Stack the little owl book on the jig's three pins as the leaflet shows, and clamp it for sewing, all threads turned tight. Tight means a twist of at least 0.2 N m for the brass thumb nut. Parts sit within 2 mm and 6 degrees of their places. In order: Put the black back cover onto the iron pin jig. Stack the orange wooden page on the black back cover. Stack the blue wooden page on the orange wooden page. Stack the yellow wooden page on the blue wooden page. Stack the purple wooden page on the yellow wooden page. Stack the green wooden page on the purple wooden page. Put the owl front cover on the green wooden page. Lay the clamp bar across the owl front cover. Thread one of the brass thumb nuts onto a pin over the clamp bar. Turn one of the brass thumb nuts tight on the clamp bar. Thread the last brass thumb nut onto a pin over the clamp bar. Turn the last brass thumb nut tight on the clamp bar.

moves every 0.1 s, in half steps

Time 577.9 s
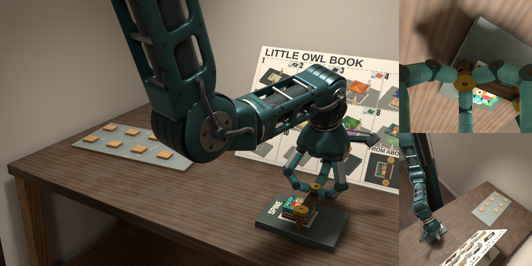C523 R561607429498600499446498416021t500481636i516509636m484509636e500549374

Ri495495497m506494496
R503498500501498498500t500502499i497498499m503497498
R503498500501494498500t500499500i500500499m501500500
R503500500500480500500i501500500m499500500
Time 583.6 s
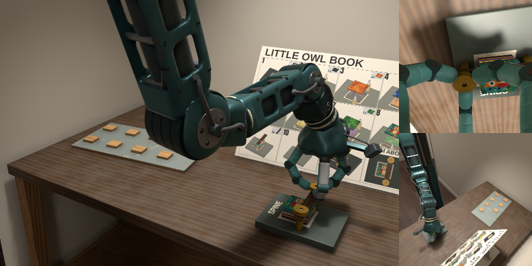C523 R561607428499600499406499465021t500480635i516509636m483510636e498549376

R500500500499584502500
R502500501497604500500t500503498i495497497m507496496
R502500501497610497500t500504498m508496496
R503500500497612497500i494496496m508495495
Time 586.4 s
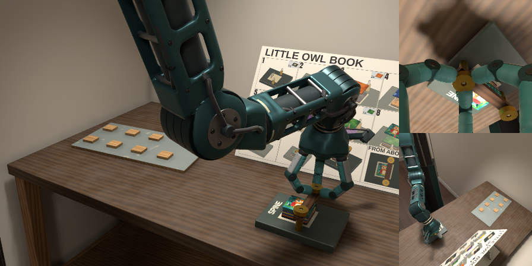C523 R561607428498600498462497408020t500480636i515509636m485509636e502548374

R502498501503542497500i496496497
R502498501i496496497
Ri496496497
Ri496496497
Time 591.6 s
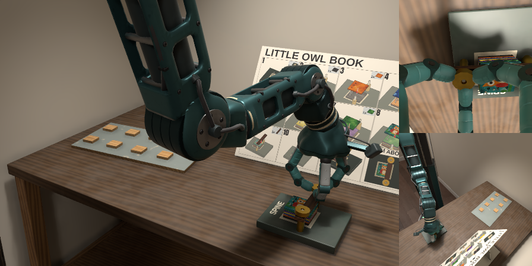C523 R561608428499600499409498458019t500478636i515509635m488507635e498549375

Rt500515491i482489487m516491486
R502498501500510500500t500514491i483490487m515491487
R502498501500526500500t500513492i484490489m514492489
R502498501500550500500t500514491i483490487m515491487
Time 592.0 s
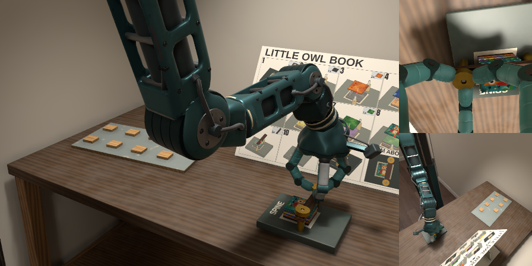C523 R561607428499600499406499465019t500478636i515509636m488507635e498549376

R500500500498574499500t500513491i485490488m514492488
R500500500497592500500t500513492
R501498498497598500500t500515490i483489486m516490486
R500498497498598499500t500517488i481488484m518489483
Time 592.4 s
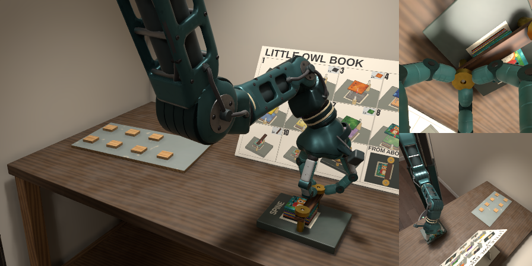C523 R561607429499600499403499524018t500478636i515508635m488507635e502546383

R500498497498596499500t500518487i479487482m520488481
R498498496497598500500i480487483
R498498496499598502500i480488483
R497498495499596502500i480488483
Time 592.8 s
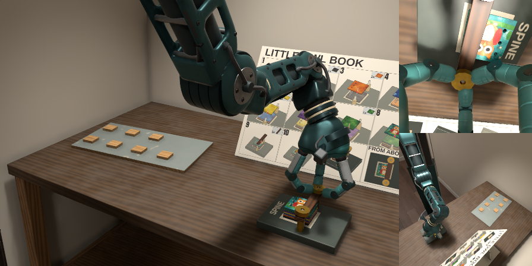C523 R561608429499600499441500581018t500478636i514508635m488507635e510539394

R497498495499596502500
R494498495499598502500
R494498495499598502500
R492498493499598502500
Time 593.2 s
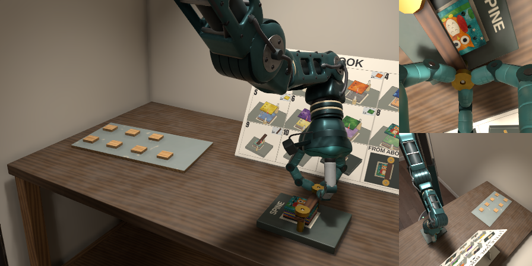C523 R562608429499600499507501600018t500479636i514508635m488507635e521529401

R491498495499598502500
R490498496499598502500
R490498496502598501500t500518487i481488484m521487481
R490498496502598501500
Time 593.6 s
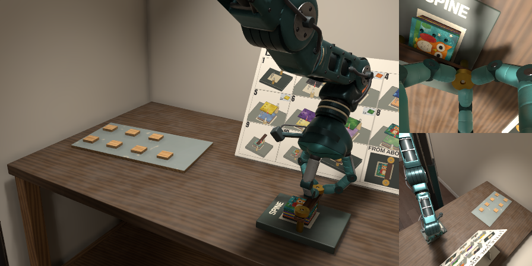C523 R562608429500600498569502572018t500479636i514508635m488507635e531520403

R491498498502598501500
R492498501502598501500
R492498501503598500500
R493498502501598498500i481487484m520487480
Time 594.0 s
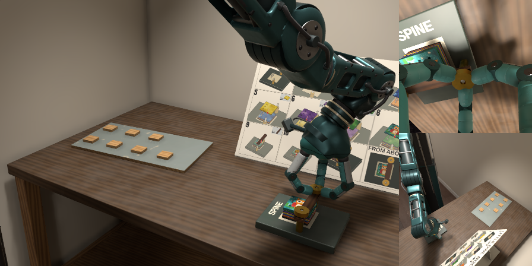C523 R562608428499600498598502519018t500479636i514508635m488507635e530526394

R492498503501598498500
R493498505501600498500
R493498505504598498500t500518486i481488484m520487480
R493498508504584498500i481488484m520487480
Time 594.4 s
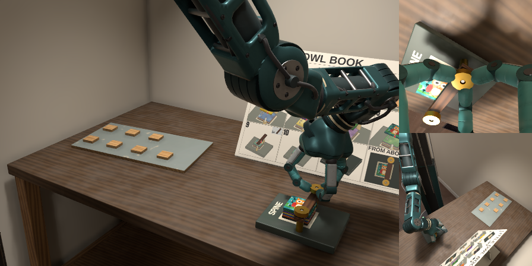C523 R562608427498600497584500445018t500478636i514508635m488507635e522536385

R499498502500468500500i481488484m520487480
Ri481487484m520487480
Ri481487484m519487482
Ri481488484m519487482
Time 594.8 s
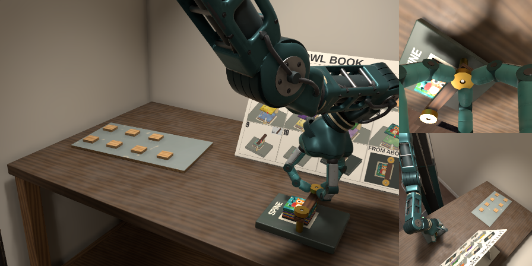C523 R562608427498600496590500457018t500478636i514508635m489507634e525534386

Ri482488485m519487482
R497500503501506498500i482488485m519487482
R497500503500520500500i482487485m518487483
R497498503500532500500i482487485m518487483
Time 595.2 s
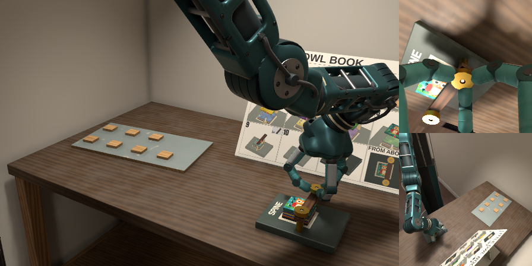C523 R562608427498600496587500451017t500478636i514508635m489507634e524535386

R497498503500536497500i482487485m518487483
R497500503501538496500t500519486i482487485m518487483
R499500504501538498500i482487485m518487483
R499498504501540498500i482487485m518487483
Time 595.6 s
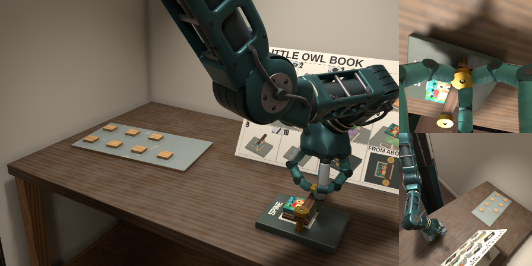C523 R561608427498600496572499431018t500478636i514508635m489506634e520539382

R500500506500542497500i482487485m518487483
R500500506500536497500i482487485m518487483
Ri482487485m518487483
Ri482487485m518487483
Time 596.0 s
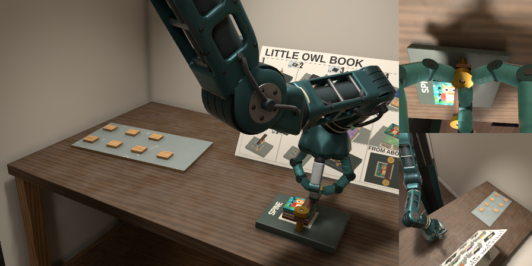C523 R561608427498600496557498418018t500478636i514508635m489507634e517541380

Ri482486485m518487483
Ri482486484m518486483
R500500503500500500500i482486485m518486483
Rt500520485i482486485m518486483
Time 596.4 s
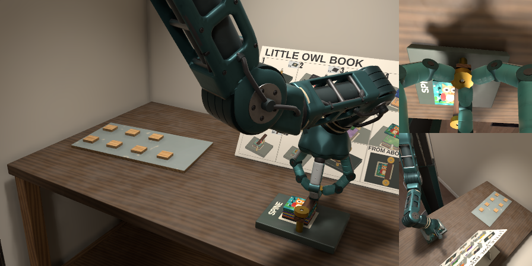C523 R561608427498600496557498418018t500478636i514508635m489506634e517541380

Ri482486485m517487483
Ri482486484m517486483
Rt500514491i488490491m512490490
Rt500503498i496497498m503497498
Rt500499500i500500501m500500501
Rt500499500i501500500m499500500
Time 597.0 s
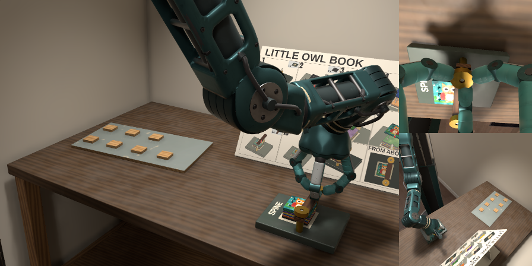C523 R561607427498600496558498418020t500476636i515509636m488507635e517541380

R499502502t500499499i501501499m499501499
Rt500498499i501501499m499501499
Rt500495500i506503500m493504500
Rt500496500i507504500m491505500
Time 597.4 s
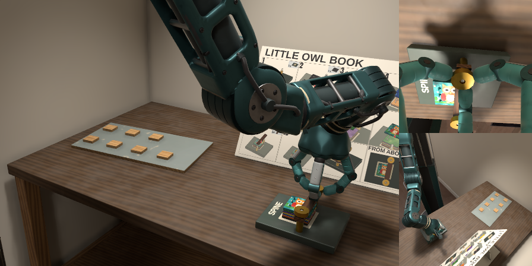C523 R561608427498600496557498418027t500473636i518510636m485509635e517541380

Rt500500501m492505501
Rt500503501i502501501m496502501
hold
Rt500502500
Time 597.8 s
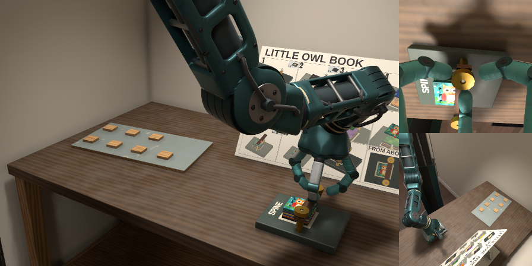C523 R561608427498600496557498418036t500474637i522513637m478513636e516541380

hold
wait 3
R502500501501504498500
R502498501501506498500
hold
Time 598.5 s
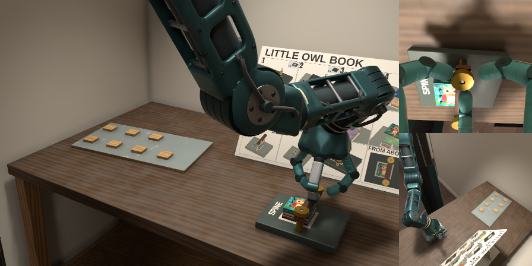C523 R561608427499600497555498416035t500474637i522513637m477513636e516542380

R500500500
hold
R500500500
R502482501
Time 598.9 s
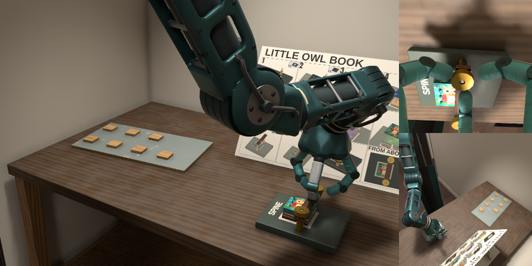C523 R561607427499600497554498416035t500474637i522513637m477513636e516542380

R502458504
R500440503503500497500
R500434500507500495500
R498440499
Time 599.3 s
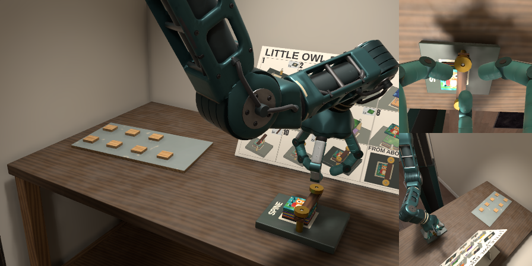C523 R562595428501600500554499416035t500474637i522513637m477513636e515542379

R500452500503500500500
R500472500
R500488500
hold
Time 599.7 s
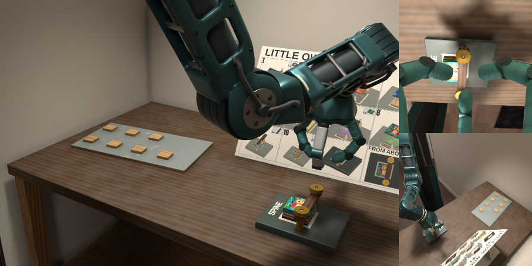C523 R561590427501600500554500416035t500474637i522513637m477513636e515542379

hold
R500500500
hold
hold
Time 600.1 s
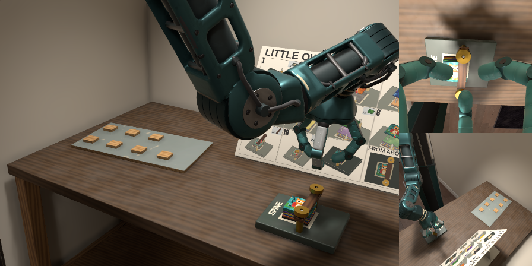C523 R561590427501600500554500416035t500474637i522513637m477513636e515542379

hold
hold
hold
hold
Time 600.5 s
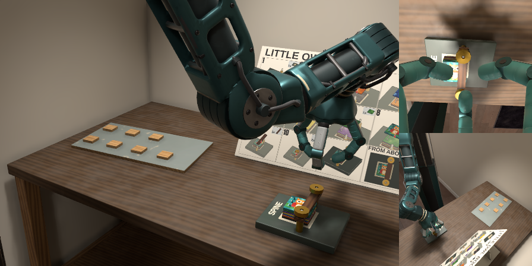C523 R562590428501600500554500416035t500474637i522513637m477513636e515542379

done
